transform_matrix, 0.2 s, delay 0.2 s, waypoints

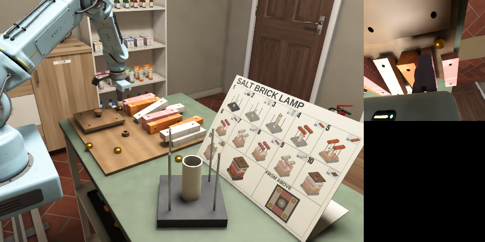R 524 330 82, 0 0 -100, -2 100 0, 0. Base. Camera 119 -720 544, 51 73 -46, 83 -56 2
matrix: -1.000 -0.016 -0.001 0.524 -0.016 1.000 -0.004 0.330 0.001 -0.004 -1.000 0.082; gripper: 0.000
base: 0.000 0.000 0.000

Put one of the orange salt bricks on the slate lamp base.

matrix: -1.000 -0.015 -0.001 0.532 -0.015 1.000 -0.005 0.330 0.001 -0.005 -1.000 0.038
base: 0.000 -0.001 0.000
